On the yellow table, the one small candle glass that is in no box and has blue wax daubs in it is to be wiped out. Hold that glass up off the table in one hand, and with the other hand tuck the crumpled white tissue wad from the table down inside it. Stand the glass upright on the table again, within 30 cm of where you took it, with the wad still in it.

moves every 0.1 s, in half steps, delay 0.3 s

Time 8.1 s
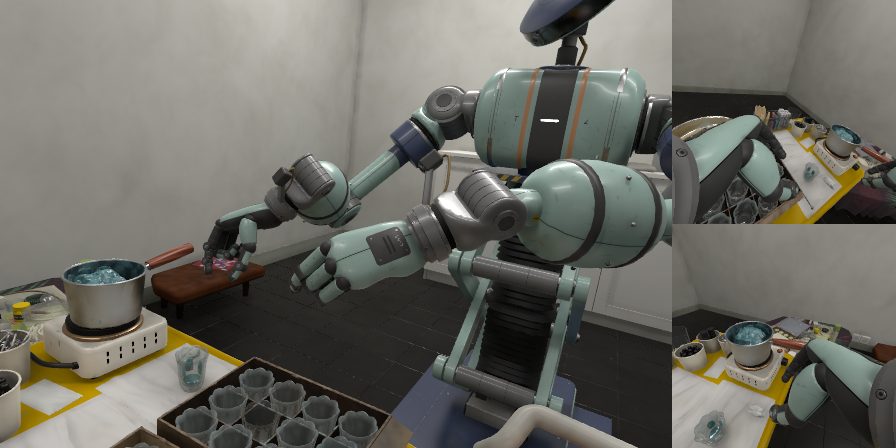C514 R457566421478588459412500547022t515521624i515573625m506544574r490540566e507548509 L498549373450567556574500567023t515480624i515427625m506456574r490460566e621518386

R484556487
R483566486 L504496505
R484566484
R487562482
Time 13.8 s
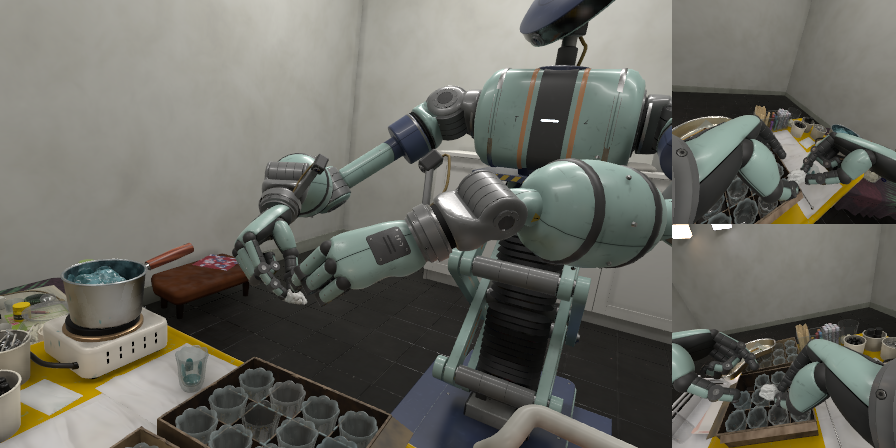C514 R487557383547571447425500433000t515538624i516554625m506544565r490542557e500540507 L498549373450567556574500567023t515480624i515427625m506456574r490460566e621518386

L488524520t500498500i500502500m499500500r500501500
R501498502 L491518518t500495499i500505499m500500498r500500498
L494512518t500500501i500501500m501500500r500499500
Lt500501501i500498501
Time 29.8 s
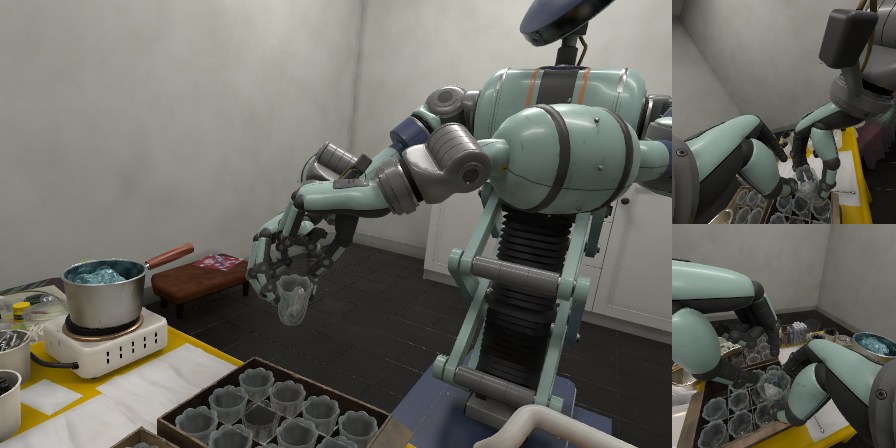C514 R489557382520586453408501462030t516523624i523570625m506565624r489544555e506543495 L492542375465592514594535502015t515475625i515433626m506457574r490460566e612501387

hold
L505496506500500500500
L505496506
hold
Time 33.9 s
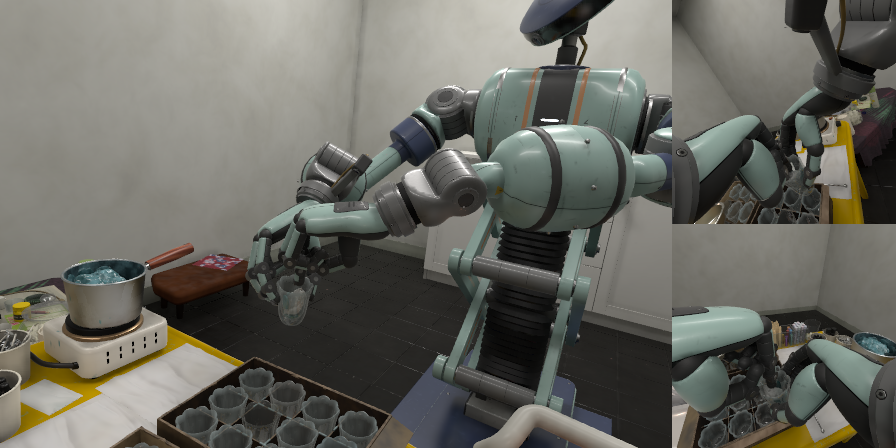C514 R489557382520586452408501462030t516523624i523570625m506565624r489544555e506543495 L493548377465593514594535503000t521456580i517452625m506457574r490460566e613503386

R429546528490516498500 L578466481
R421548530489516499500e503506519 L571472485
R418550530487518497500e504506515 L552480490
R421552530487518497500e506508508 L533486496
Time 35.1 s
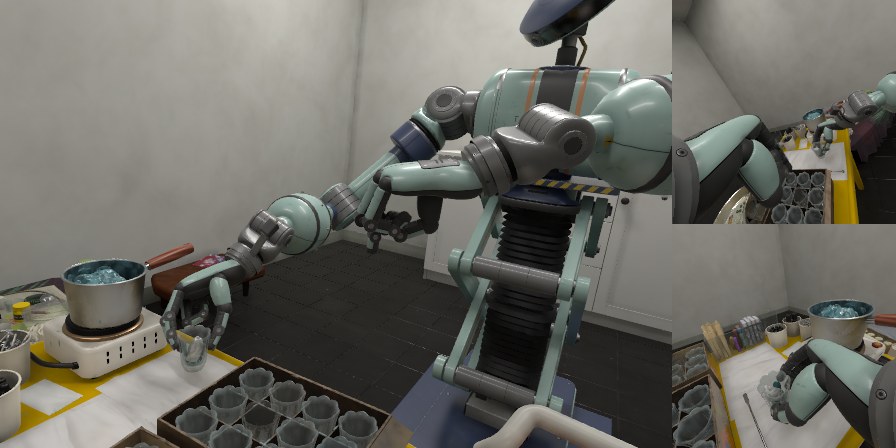C514 R454585393509576435401500486030t515523624i524570626m506566625r489544555e508550506 L514535370465593514594535503000t521456580i517452625m506457574r490460566e636493373

hold
hold
R501502502
R501506502
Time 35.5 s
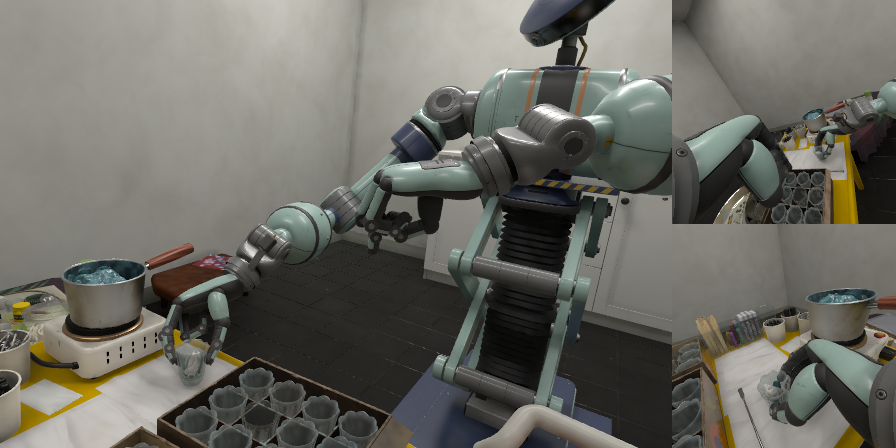C514 R454590393509575435401500487030t516523624i523570625m506565625r489544555e510551505 L515535370465593514594535503000t521456580i517452625m506457574r490460566e636493373

R501510502501500502500
R500510503
hold
hold
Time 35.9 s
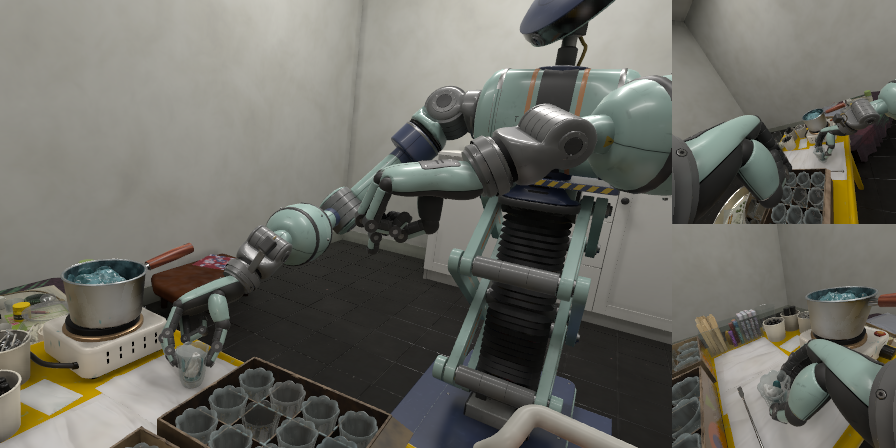C514 R454591393508575435401500487030t516523624i523570625m506565625r489544555e510551505 L515535370465593514594535503000t521456580i517452625m506457574r490460566e636493373

hold
Rt501509498i499494499m500498500
Rt501500500i500499500m500499500
Rt500499500i500501500m500501500
hold
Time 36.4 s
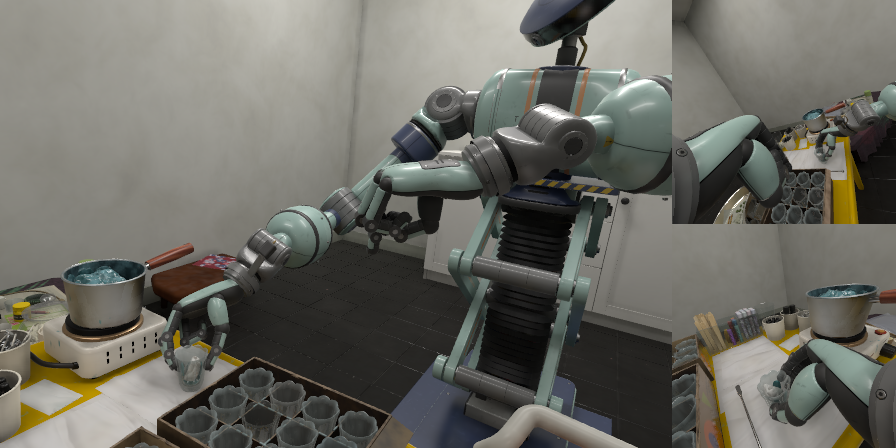C514 R453592393508576435401499487030t516523624i523570625m506565625r489544555e510552505 L515535370465593514594535503000t521456580i517452625m506457574r490460566e636493373

Rt500500499i500501500m500502500
Rt500499500i500501500m500502500
Rt500495500i500505500m500505500
Rt500492500i500508500m500511500r500498504
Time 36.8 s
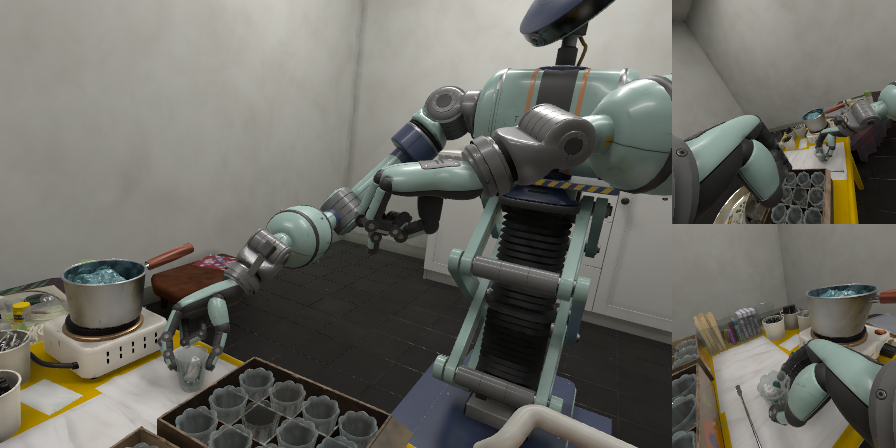C514 R453592393508576435401499487033t516521624i524572625m506566625r489544555e510552505 L515535370465593514594535503000t521456580i517452625m506457574r490460566e636493373

Ri500508500m500512500r500499505
Rt499496500r500499505
Rr501499505
Rr501499505
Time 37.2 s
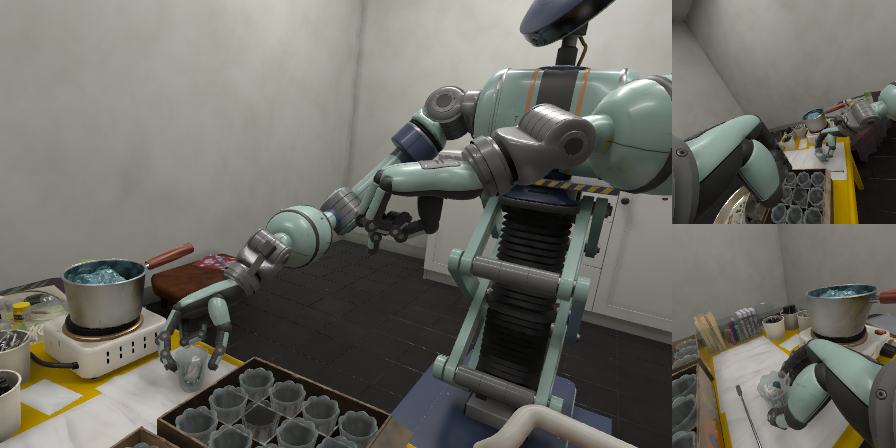C514 R453592393508576435401499487047t516515624i524578625m506575625r489542558e510552505 L515535370465593514594535503000t521456580i517452625m506457574r490460566e636493373

R502494506t500498500i500502500m500503500r500499504
R502486512t500496500i500504500m500505500
R500472521
R497458531
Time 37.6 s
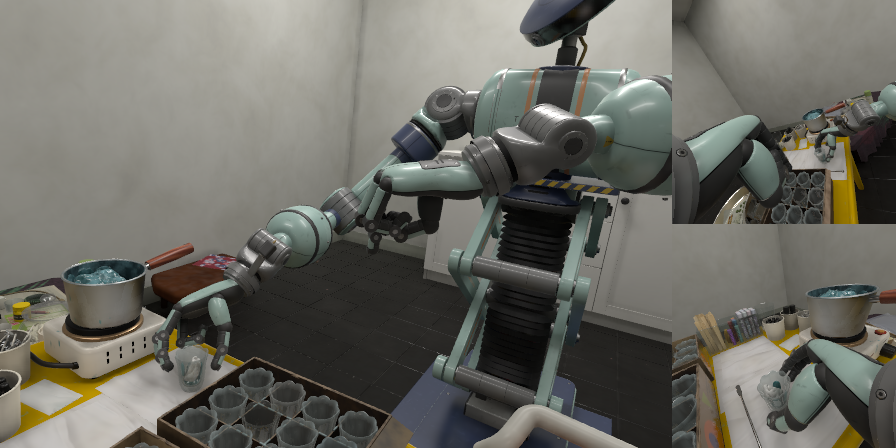C514 R453592393508576435401499487054t515512624i524581625m506581625r490541564e510552505 L515535370465593514594535503000t521456580i517452625m506457574r490460566e636493373

R498450535
R502448537e479480525
R506440539
R513428547
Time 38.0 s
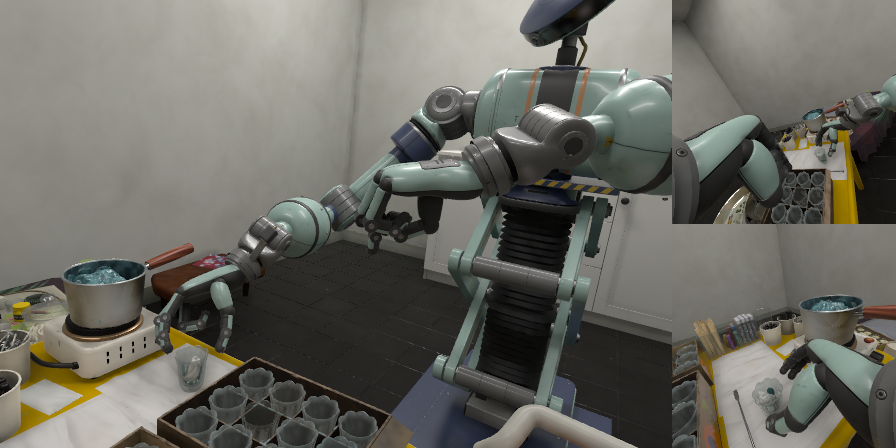C514 R453586398508576435401499487062t515509624i524585625m506585625r490541566e509551509 L515535370465593514594535503000t521456580i517452625m506457574r490460566e636493373

R517422548
R519424547
R515438537
R511460525
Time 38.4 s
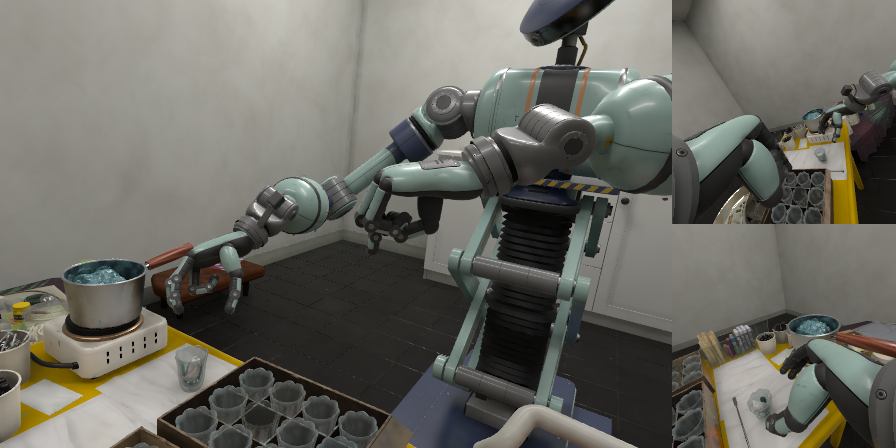C514 R455572407508576435401499487062t515508624i524585625m506585625r490541566e505546520 L515535370465593514594535503000t521456580i517452625m506457574r490460566e636493373

R507478515
R504490507
hold
hold
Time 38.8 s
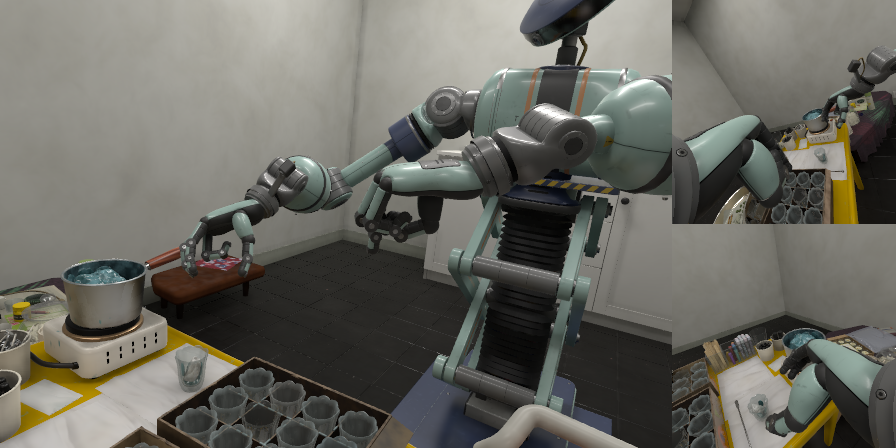C514 R457561413508576435401499487062t515508624i524585625m506585625r490541566e502542528 L515535370465593514594535503000t521456580i517452625m506457574r490460566e636493373

hold
hold
hold
R500498503
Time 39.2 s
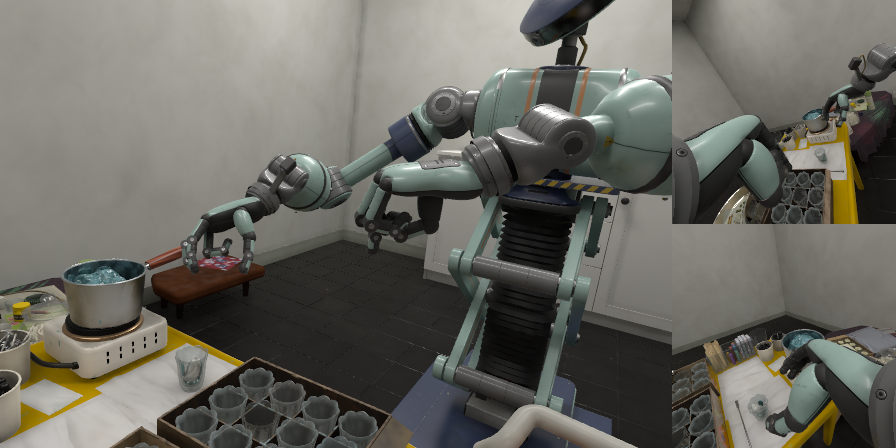C514 R457561413508576435401499487062t515508624i524585625m506585625r490541566e502542529 L515535370465593514594535503000t521456580i517452625m506457574r490460566e636493373

hold
hold
hold
hold
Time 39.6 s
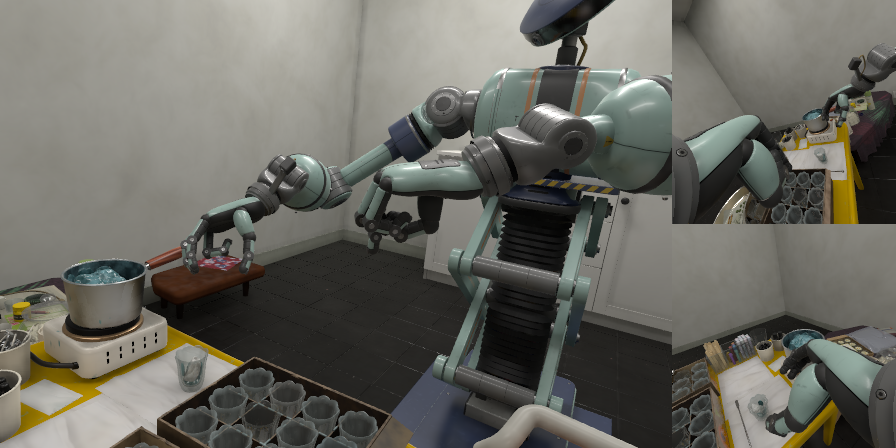C514 R457561413508576435401499487062t515508624i524585625m506585625r490541566e502542528 L515535370465593514594535503000t521456580i517452625m506457574r490460566e636493373

done
